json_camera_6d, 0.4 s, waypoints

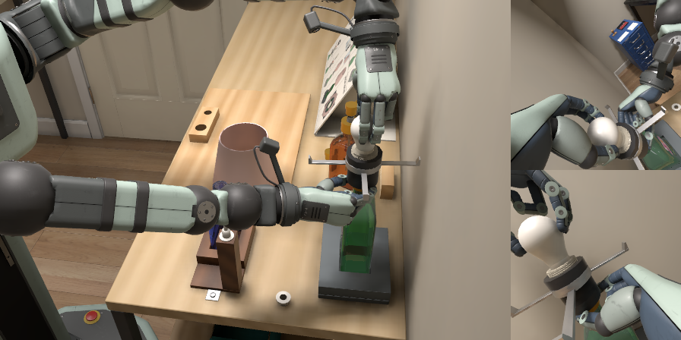R 165 23 830, 67 -33 67, 74 41 -54, 16, tips 12 20 104, 12 58 105, 6 38 52, -9 37 46. L 159 -62 765, 6 77 64, -2 -64 77, 37, tips 13 -13 104, 21 -63 105, 6 -64 105, -8 -35 47. Base. Camera 1545, -5 -77 -64
{"right": {"position": [0.165, 0.023, 0.830], "rotation": [0.093, -0.850, -0.519, 0.740, 0.407, -0.535], "gripper": 0.016, "thumb": [0.012, 0.020, 0.104], "index": [0.012, 0.058, 0.105], "middle": [0.006, 0.038, 0.052], "ring": [-0.009, 0.037, 0.046]}, "left": {"position": [0.159, -0.062, 0.765], "rotation": [-0.998, 0.055, 0.020, -0.020, -0.637, 0.771], "gripper": 0.037, "thumb": [0.013, -0.013, 0.104], "index": [0.021, -0.063, 0.105], "middle": [0.006, -0.064, 0.105], "ring": [-0.008, -0.035, 0.047]}, "base": [0.000, 0.000, 0.000]}

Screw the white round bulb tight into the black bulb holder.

{"right": {"position": [0.164, 0.023, 0.831], "rotation": [0.094, -0.851, -0.518, 0.740, 0.407, -0.535], "gripper": 0.000, "thumb": [0.016, 0.052, 0.091], "index": [0.017, 0.028, 0.091], "middle": [0.006, 0.038, 0.053], "ring": [-0.009, 0.037, 0.047]}, "left": {"position": [0.157, -0.064, 0.761], "rotation": [-0.998, 0.056, 0.021, -0.019, -0.635, 0.772], "gripper": 0.023, "thumb": [0.014, -0.040, 0.097], "index": [0.019, -0.049, 0.102], "middle": [0.005, -0.050, 0.101], "ring": [-0.008, -0.035, 0.047]}, "base": [0.000, 0.000, 0.000]}
